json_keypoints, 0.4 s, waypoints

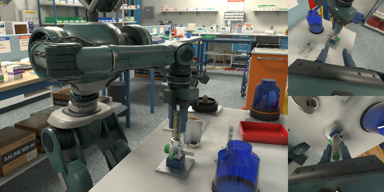R 482 -99 131, 0 0 -100, 98 -22 0, 28. L 399 40 198, 38 -72 -58, -88 -47 0, 45. Base. Camera 875 -748 433, -60 75 -27, 78 62 0
{"right": {"points": [482.2, -98.5, 251.3, 458.2, -93.7, 131.3, 505.5, -104.3, 131.2]}, "left": {"points": [353.9, 125.9, 268.0, 370.9, 24.7, 197.9, 427.9, 55.0, 197.8]}, "base": [0.0, 0.0, 0.000]}

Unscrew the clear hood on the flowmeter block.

{"right": {"points": [482.7, -99.2, 251.3, 465.1, -108.5, 131.4, 498.9, -90.0, 131.2]}, "left": {"points": [354.0, 125.9, 268.0, 370.9, 24.7, 197.9, 428.0, 54.9, 197.7]}, "base": [0.1, -0.1, 0.000]}
